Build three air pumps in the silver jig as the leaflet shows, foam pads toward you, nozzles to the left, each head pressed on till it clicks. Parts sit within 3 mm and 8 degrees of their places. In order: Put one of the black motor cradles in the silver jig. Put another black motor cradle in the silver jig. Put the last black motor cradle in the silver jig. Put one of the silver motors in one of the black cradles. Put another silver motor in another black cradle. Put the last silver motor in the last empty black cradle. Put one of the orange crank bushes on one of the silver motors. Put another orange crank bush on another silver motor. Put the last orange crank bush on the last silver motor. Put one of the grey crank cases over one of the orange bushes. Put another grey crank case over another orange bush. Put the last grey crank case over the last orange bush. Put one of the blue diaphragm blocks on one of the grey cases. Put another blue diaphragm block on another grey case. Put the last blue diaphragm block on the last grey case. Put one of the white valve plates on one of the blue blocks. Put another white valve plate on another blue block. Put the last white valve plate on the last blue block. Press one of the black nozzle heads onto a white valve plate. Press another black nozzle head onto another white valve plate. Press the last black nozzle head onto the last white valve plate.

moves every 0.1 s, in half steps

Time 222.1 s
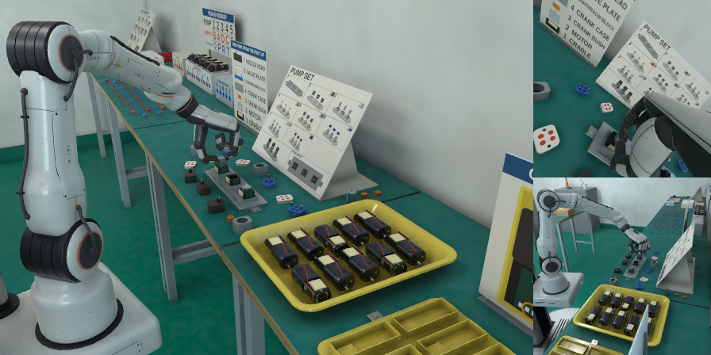C524 R466626569507600499589494545008t525546654i525585656m509564590r486560580l469559573e408527457

hold
hold
R501506498
R501514498
R501516498
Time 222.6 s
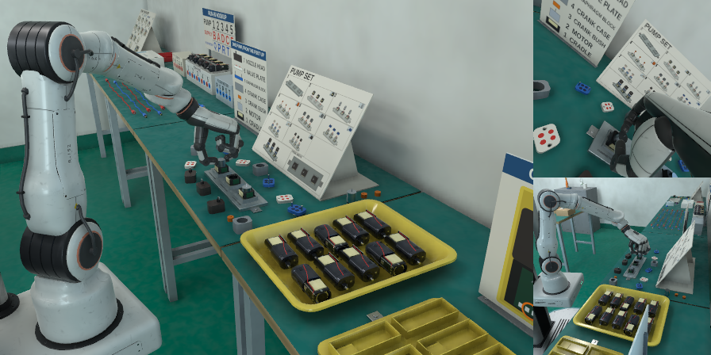C524 R466628569507600499589494545008t525546654i525585656m509564590r486560580l469559573e408528457

R501510498
hold
hold
Rt500507498i501493497r500501499
Rt500502499i500497499
Rt500499500i500501500r500499500
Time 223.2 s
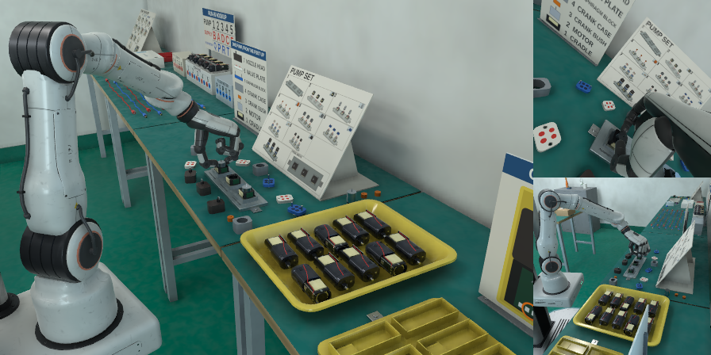C524 R466629569507600499589494545008t525545654i525585656m509564590r486561580l469559573e408528458

Rt500499500r500499500
Rt501499500i500502500
Rt500498500i499502500
Rt500497500i499503500
Rt500496500
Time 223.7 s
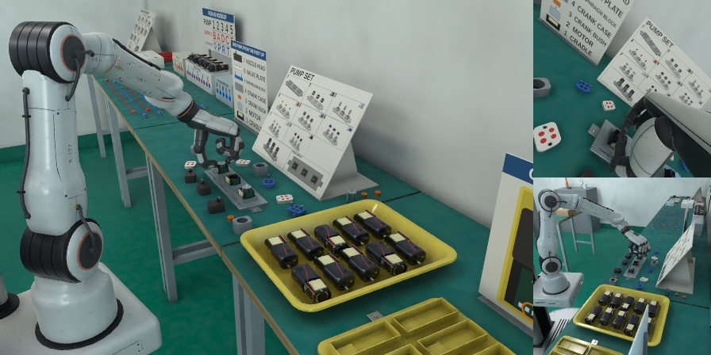C524 R466629569507600499589494545013t525542654i525589657m509564590r486560580l469559573e408528458

Ri500501500
hold
Rt500501500i500502500m500499505r500499502l501498503
Rm500499508r500498506l501497504
Rt500502501m500500508r500499505l501498508
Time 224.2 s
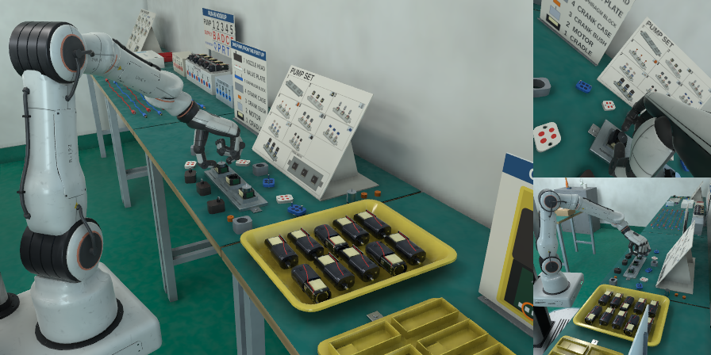C524 R466629569507600499589494545015t525540654i525591657m509563594r486558583l469557575e408528458

Rm500500508r500499509l500499506
Rm500499507l500499505
R501496498r500499504l500500502
R501478498t499501500r500500502l501500502
R504456495t499499500i499501500
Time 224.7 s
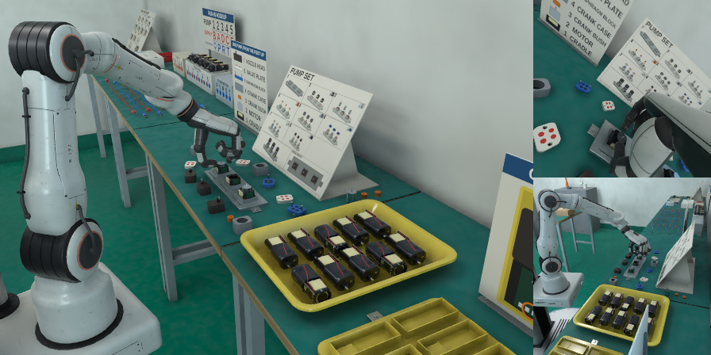C524 R466627569507600499589494545014t525542655i525592657m509562604r486557592l469556582e408528457

R518448482500502500500i500501500m500500501r500500502l501500502
R539452468500506500500t500498500
R560468451502508501500
R576480439502510501500
R580490432501510502500
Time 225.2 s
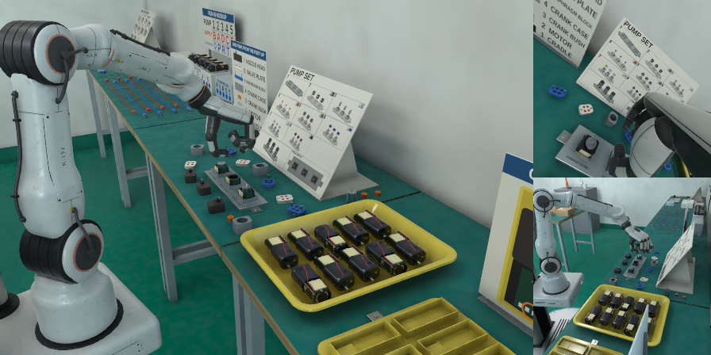C524 R479617559507600500592494539016t524540655i525593657m509562605r486557594l470556584e407526450

R583494430502510501500
R583496430502510499500m500500501
R583498430502512501500
R583498430502512501500
R584498433502512499500
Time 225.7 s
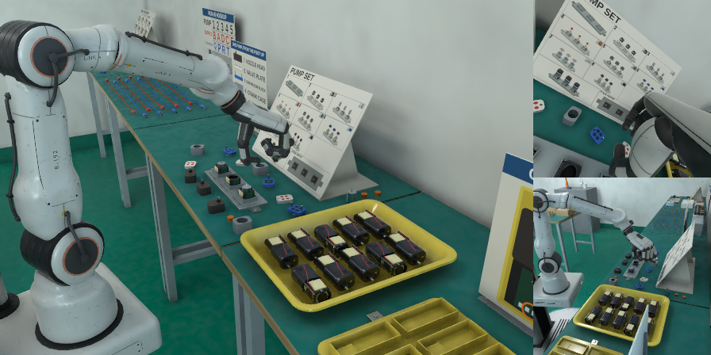C524 R501617540504600502595495530016t524540655i525593657m509562606r486557594l470556584e407526446

R584498433501512498500
R586500434500510500500
R587502436502510501500
R590506441501510498500
R594510457498508499500
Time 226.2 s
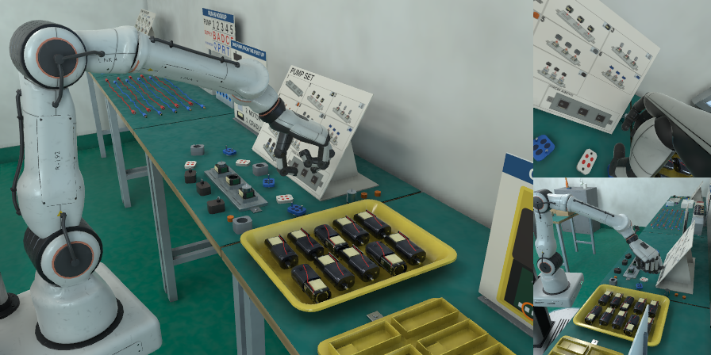C524 R526617523503600503598496521016t524540655i525593657m509562606r486557594l470556584e413527449

R600516473498506501500
R601522490498502501500
R594524500496500501500
R576518505
R550514506498500499500
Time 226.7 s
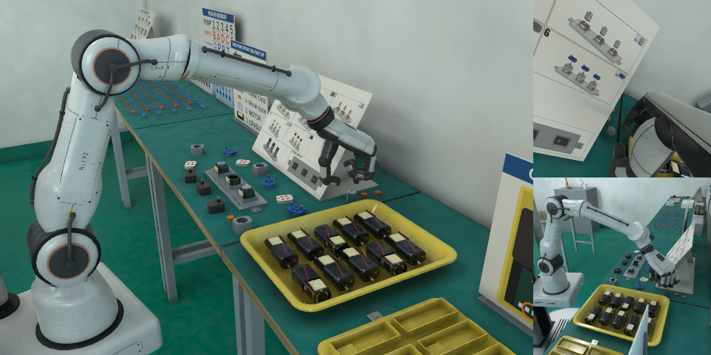C524 R551623520499600500598501519016t524540655i525593657m509562606r486557594l470556584e433533458

R524512505
R506514502
R500510500
R498508501
hold
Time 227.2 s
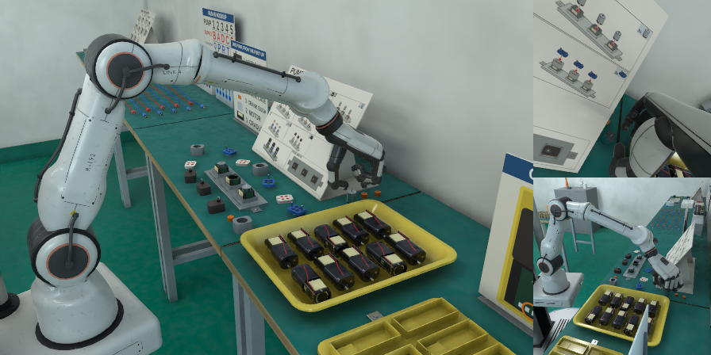C524 R554626521499600500598501519016t524540655i525593657m509562606r486557594l470556584e436534460

R498500499
hold
hold
R497502512
R496508522
R496520520
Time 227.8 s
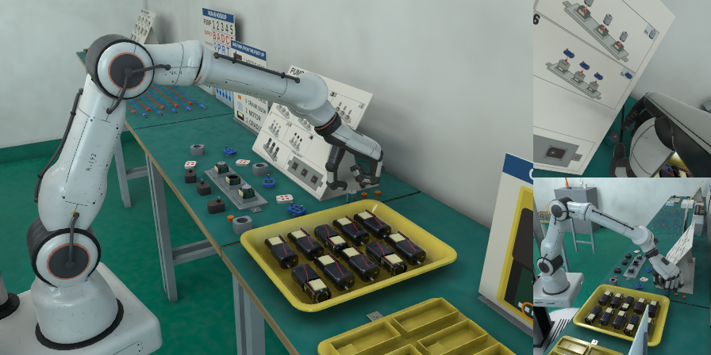C524 R554627523500600500598500519016t524540655i525593657m509562606r486557594l470556584e437535461

R497528510
R497524503501500498500
R498516499
R500506500
R501502498
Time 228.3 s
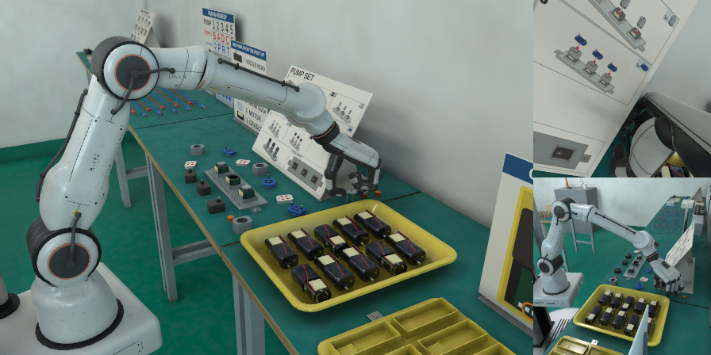C524 R553633525500600500598500519016t524540655i525593657m509562606r486557594l470556584e438536462

hold
Rt500503500i500497500
Rt500505500i500495500
Rt500505500i500495500
Ri500495500
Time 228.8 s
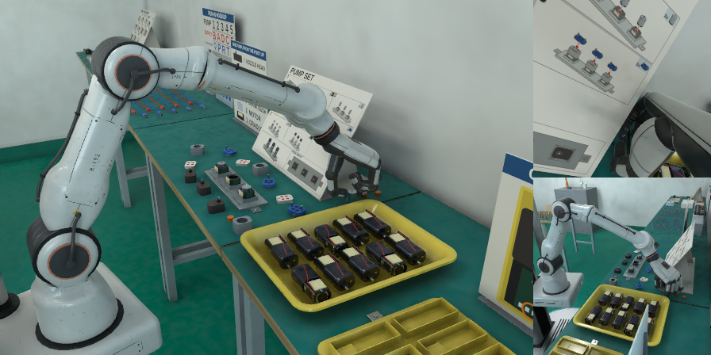C524 R554633525500600500598500519009t524544655i525588657m509562606r486557594l470556584e438536462

Rt500502500i501494500
Rt500499499i500498499
Rt501503498i501496497m500500497r500500497l500500498
Rt501508496i501493495m500499495r500500496l500500496
Rt501509496i501492496r500500496l501500496
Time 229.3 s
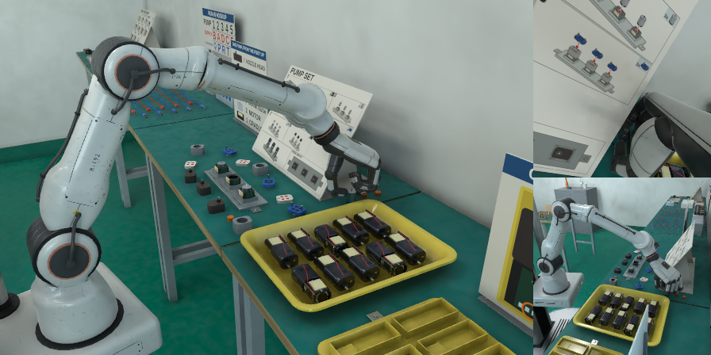C524 R554633525500600500598500519008t525545654i525585656m509562603r486557591l470556582e438536462

Rt501510496i502490496m500500495r500500496l501501496
Rm500500495r500500496l501501497
Rm500500496r500501496l501501497
Rm500500496r500501496l500501497
Rm500500496r499501496l500501497
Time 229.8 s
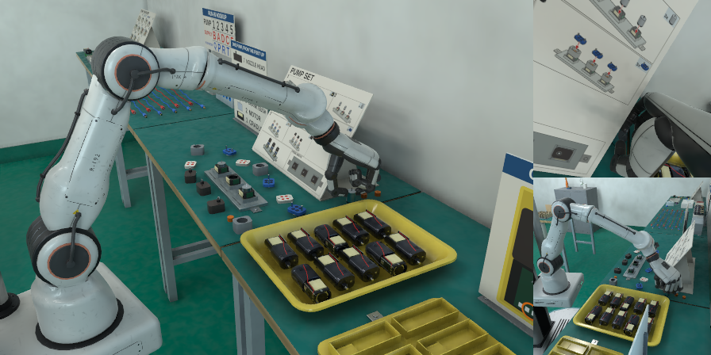C524 R554633525500600500598500519007t525545654i526585656m509561595r486558584l470558576e438536462

Rm500500496r499501496l500501497
R498498499m500501496l500501497
R496498499r500502498l500501498
hold
Rm500502499r500502498
hold
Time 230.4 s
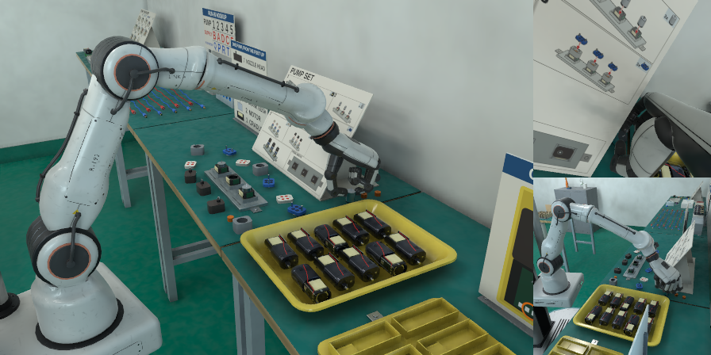C524 R553633525500600500598500519008t525545654i526585656m509563589r486560580l469559573e438536462

hold
R497476497
R490454491
R467442478502498499500
R443448469
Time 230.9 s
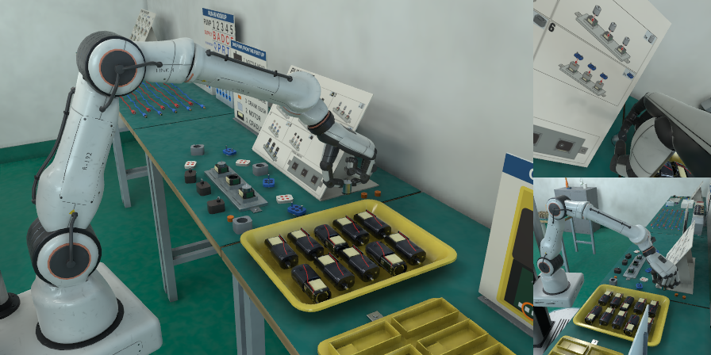C524 R548624522501600501598499520008t525545654i526585656m509564589r486560579l469559572e433533459

R419456472502496501500
R404470486502494501500
R396480507500492500500
R397488526498490501500
R399496539497490503500t501510497r499501500
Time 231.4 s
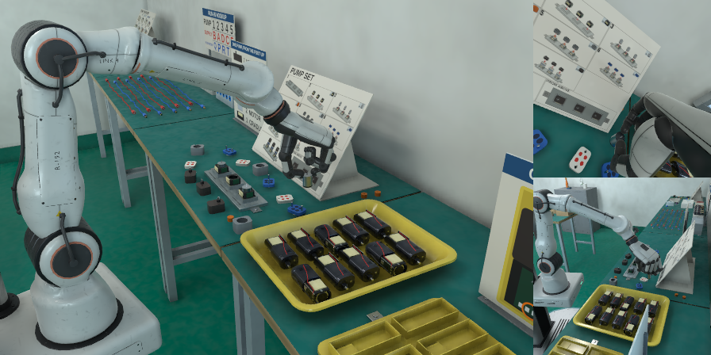C524 R522618523503600502596497526007t525546654i526584656m509564589r486560579l469559572e413527448

R401500548497490503500
R403500553497488503500
R405502554499488504500
R405502554499488504500
R405502554499488504500
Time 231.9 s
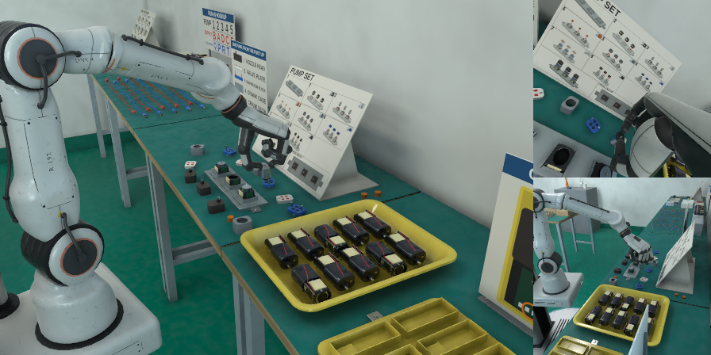C524 R496618537502600500593498536007t524546655i526584656m509564589r485561580l469559573e405526443

R405504555499488504500
R408506552499488504500
R424506545499490502500
R442506533499492502500
R468512518
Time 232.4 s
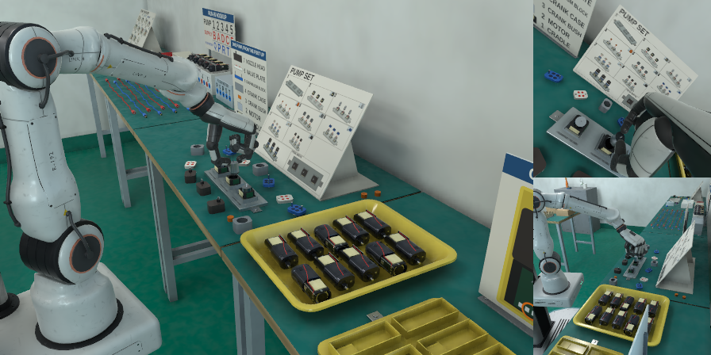C524 R476620548503600499590498544007t524546655i526584656m509564589r485561580l469559573e404526441

R490514505
R500512500t502510495i501491497
R501508498
hold
hold
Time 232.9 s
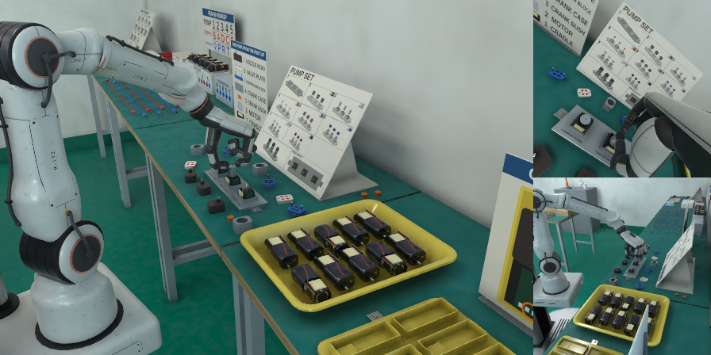C524 R476622549501600499590499544006t525547654i525584657m509564589r485561580l469559573e404526442

hold
R504500495504500507500
R507500492507500510500t501506498i501494497m500500499r500501499
R506498493506500508500t501505498
R501500498503500503500t501506497
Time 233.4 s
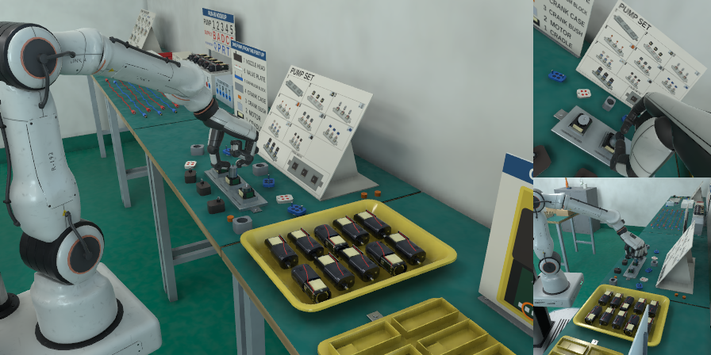C524 R477623548496600503590503544007t525546654i525584657m509564588r486561579l469559572e404526441

R500506500t500505498i501495497
R501512498t500504498i501496498
hold
R501502498
hold
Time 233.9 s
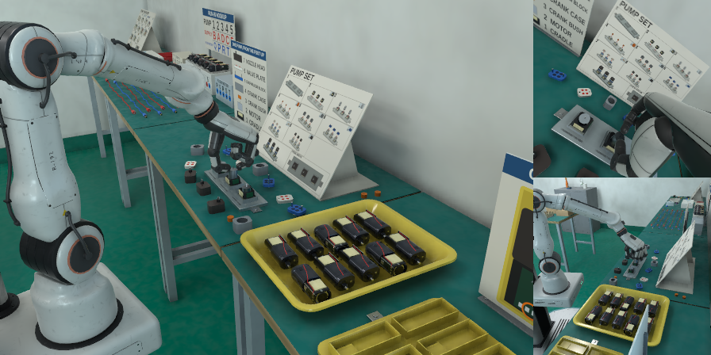C524 R477625548496600503590503544007t525546654i526584657m509564588r486561579l469559572e404526442

hold
hold
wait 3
R501508498
R501516498
R501516498
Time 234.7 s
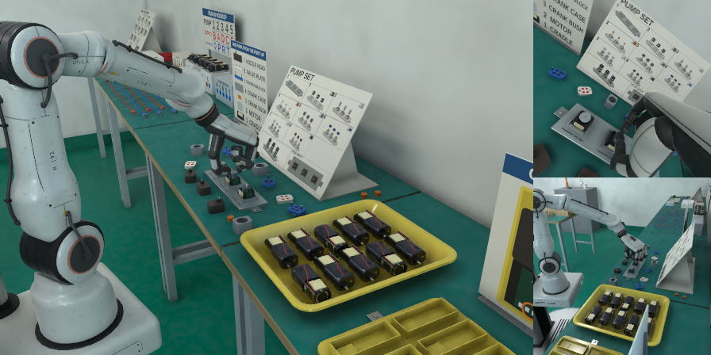C524 R477627548496600503590503544007t525546654i526584657m509564588r486561579l469559572e404526443

R501510498
hold
R499502498
hold
hold
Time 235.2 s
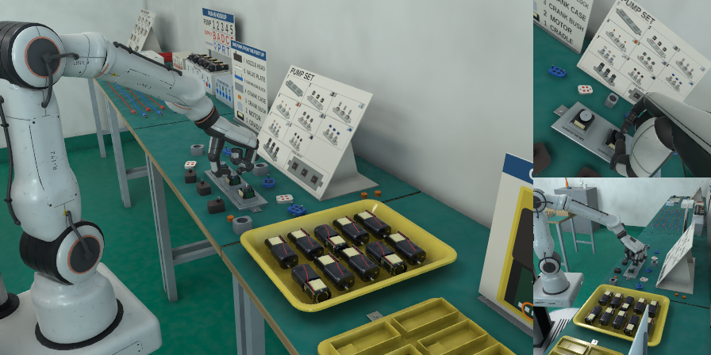C524 R477628548496600503590503544007t525546654i526584657m509564588r486561579l469559572e405526443

Rt500503499i500497499
Rt500501500i500499500
Rt500499500i500501500
hold
Rt500498500i500503500
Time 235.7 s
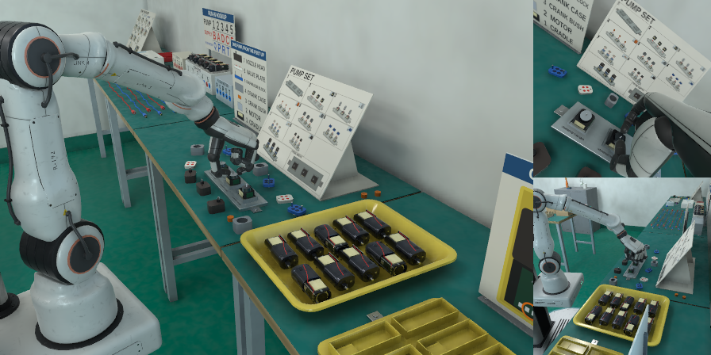C524 R477628548496600503590503544008t525545654i525585657m509564588r486561579l469559572e405526443

Rt500497500i500504500m500500501r500500501l500500501
Rt500495500i499507500m500499507r500500504l500500504
Rt500497500i499505500m500499508r500497508l501497507
Rm499500508r500495507l501498504
Rm499500508r500497507l501498506
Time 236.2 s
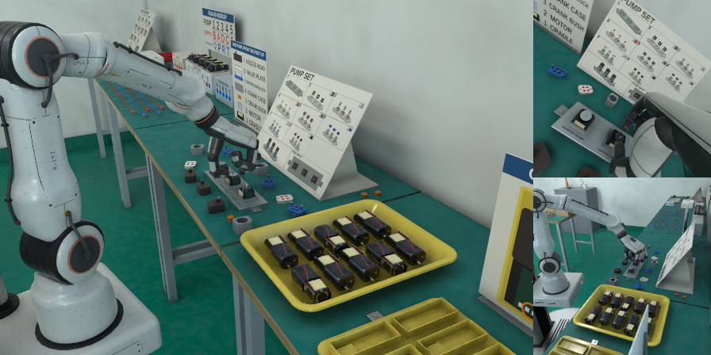C524 R477628548496600503590503544015t525541654i524592657m509563598r486557588l469557579e405526443

Rm500499507r500499506l501499506
Rm500498505r500500503l501498504
Rm500500503r500500503l500500502
R501498498m500500502l500500501
hold
R501496498
R501478498
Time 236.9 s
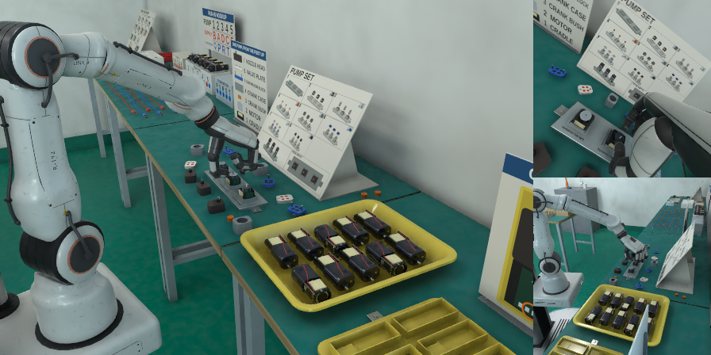C524 R477628548496600503590503544015t525541654i524592657m509562605r486557594l469556585e405526443

R503458497t499502500i500497500
R520448489501498498500t500502500i500498499
R538452476501496498500t500505499i501495498m500500498r500501497l501500498
R564464460502492501500t500499500i500499500m500500501r500501500l501500500
R582480449502490499500t500502499i500497499m500500499r500500499l501500499
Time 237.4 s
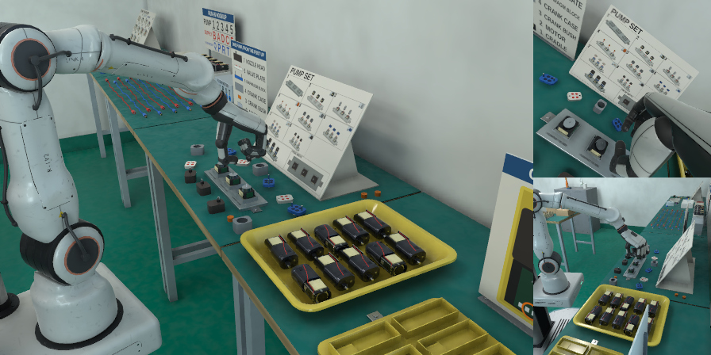C524 R482617544496600503589502546009t525544654i525589656m509561604r486557592l470556584e402526439

R592488443503490497500t500499501i500500501m500500501r500500501l500500501
R592492443503492497500t500501500i500498500
R592496443503492497500t500500501i500501501r500500501
R592498443503492497500
R592498443503492497500
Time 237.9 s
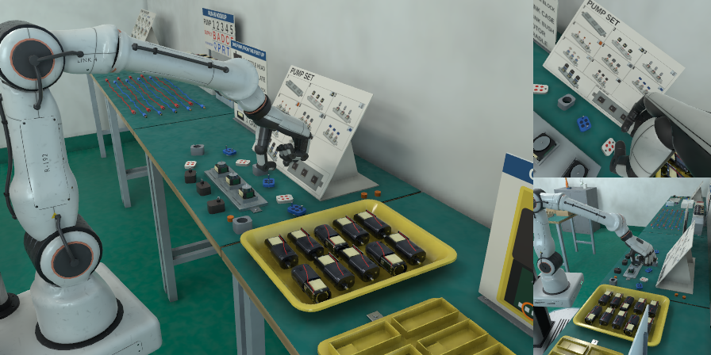C524 R510615528497600506583499555010t525544655i525589657m509561605r486557594l470556584e406526443

R593498444503490497500
R592500448501490496500
R595502453502490494500
R599508468501488496500
R602512486499486496500
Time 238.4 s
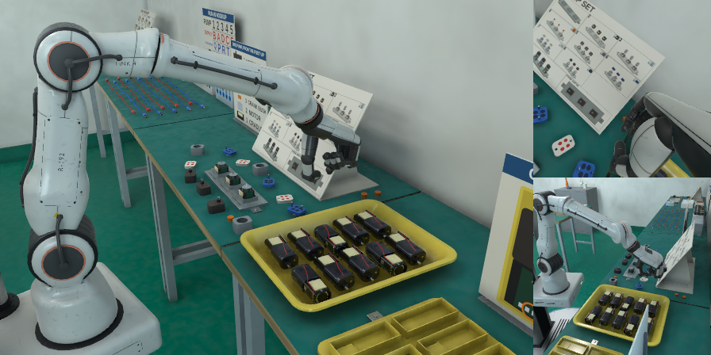C524 R537615516498600508577497564010t525544655i525589657m509561605r486557594l470556584e423529449

R598516508497484495500
R591518524497484497500
R580518534497484497500
R571516535497484495500
R560514536497486495500
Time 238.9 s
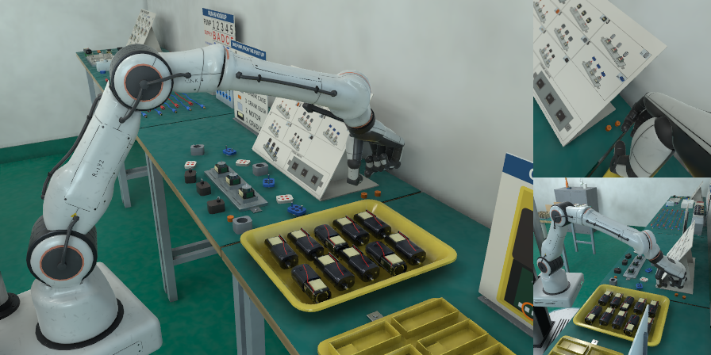C524 R561620522498600504565498576010t525544655i525589657m509561605r486557594l470556584e449540457

R549512537497488497500
R544510536497488497500
R539510532499488498500
R531506524499492496500
R522504517499496496500
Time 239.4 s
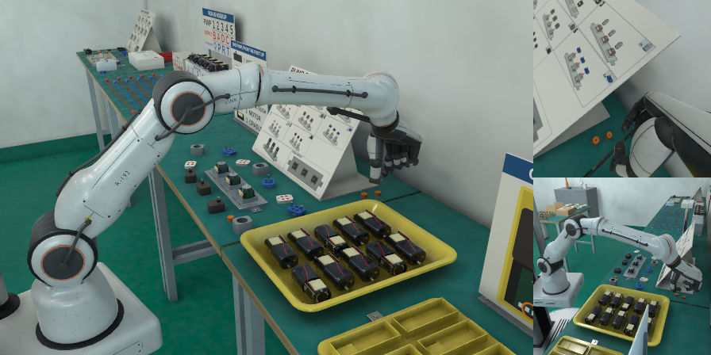C524 R573624530499600500557501582010t525544655i525589657m509561605r486557594l470556584e463553463

R510506509501498498500
R501512502
R498512499
R498506499
R498502499
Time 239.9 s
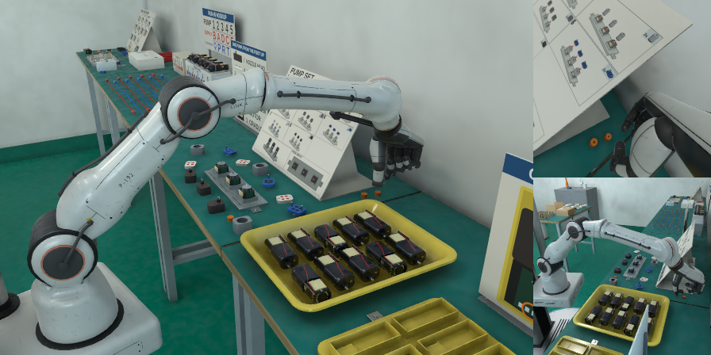C524 R575626531500600500556500583010t525544655i525589657m509561605r486557594l470556584e465555464

hold
hold
hold
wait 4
R488508511
R483524524
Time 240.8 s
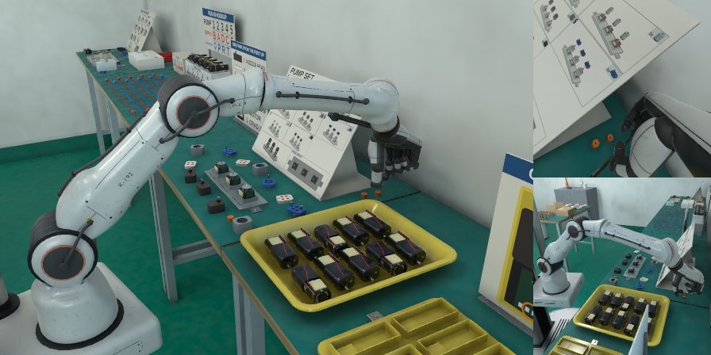C524 R574628533500600500556500583010t525544655i525589657m509561605r486557594l470556584e464554464

R486542521
R491550508
R496542499
R498526499
R498510499
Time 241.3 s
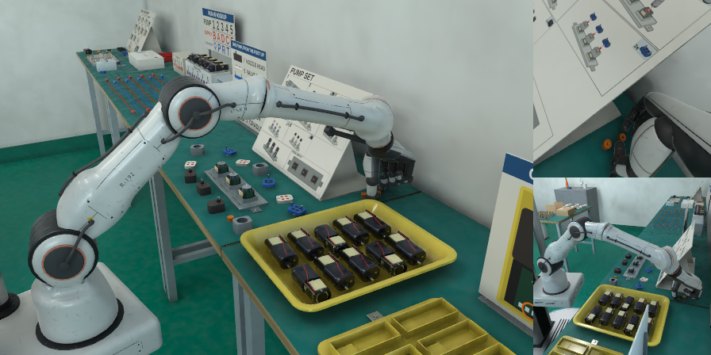C524 R573638535500600500556500583010t525544655i525589656m509561605r486557594l470556584e464555466

hold
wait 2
R499500498t500503500i500498501
Rt500505500i500496501
Rt500505500
Ri501495500
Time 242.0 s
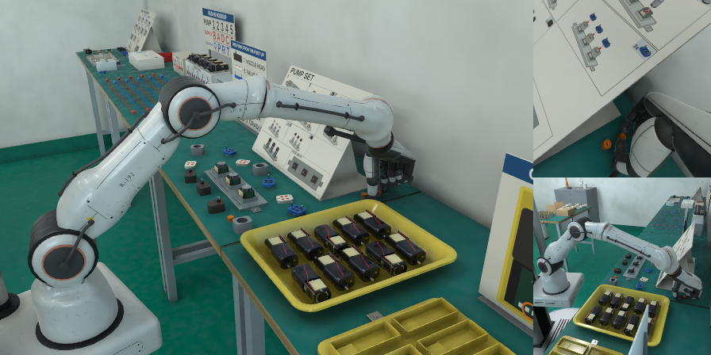C524 R573638535500600500556500583003t525549655i525585657m509561605r486557594l470556584e464555466

Rt500503500i501495500
Rt500498500i499500500
Rt500500498i500499499r500500499l500500499
Rt500503497i500497498m500500496r500500496l501501497
Rt501505497i501496498l501501496
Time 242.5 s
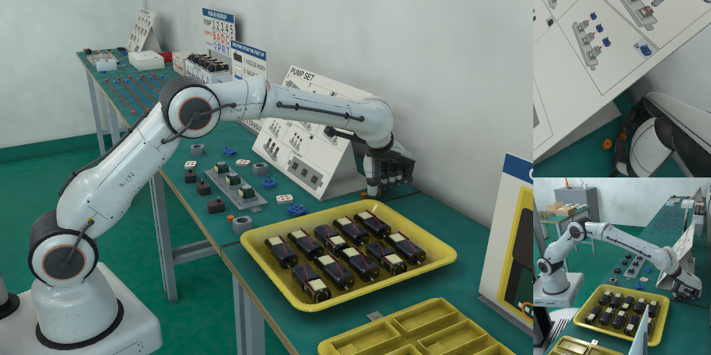C524 R573638535500600500556500583002t524549653i526583655m509561603r486557591l470556582e464555466

Rt501504499m500500495r500500496l501501496
R498498499t501505499i501496499m500500495r500500496l501501497
Rt500503500r500500496l501501497
Rt500501500i500498500m500500496r500501496l500501497
R496496499i500499500m500500496r500501496l500500497
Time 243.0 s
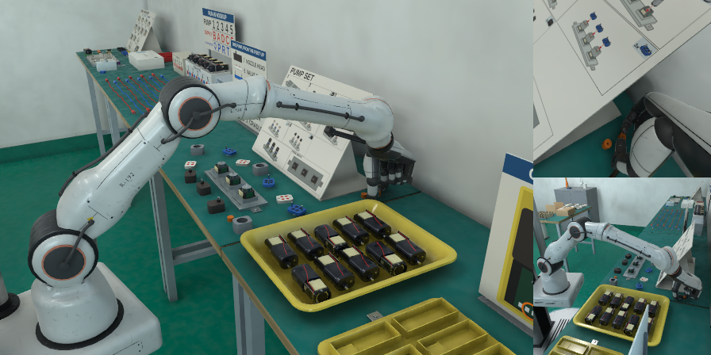C524 R572638535500600500556500583002t525549654i526583656m509562596r486558585l470558577e464555466

R495478496m500501497r499501498l500500498
R492456491500502500500m500501499r499501499
R476442474504508501500t500503499i500498499
R454444457506512502500m500500501l500500501
R437452446506516502500
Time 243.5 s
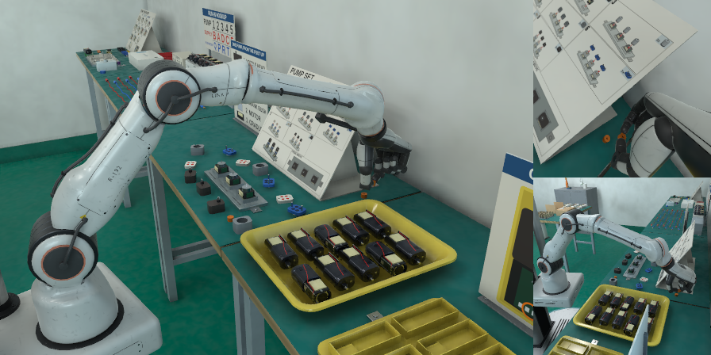C524 R565626529500600504561497579002t525550654i526583656m509562594r486559584l469558576e457547462

R427462443506518502500i500497499r500501500l501500500
R418468447506518502500t501504499i501496499m500501498r500501498l501500499
R407468456506518502500m500501497l501501498
R400472473503516503500t501505498i501495498m500501497r500501497l500501497
R396476491499514502500m500501497
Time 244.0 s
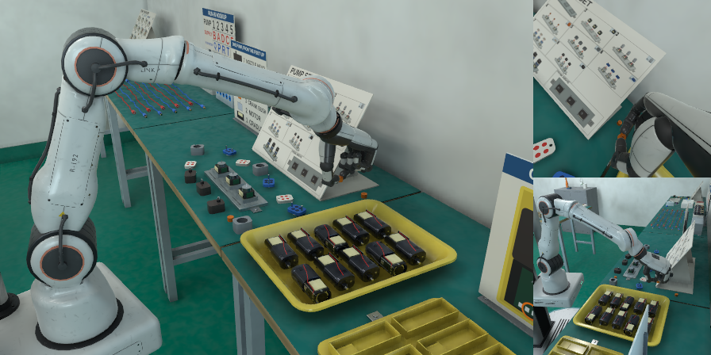C524 R542618518501599510574493567002t525550654i526583656m509563591r486560581l469559574e430531451

R399484518497512503500r500502498
R401490540497510503500t501506498i501494497
R407498556495508503500
R411500563495508503500
R416500565495506503500
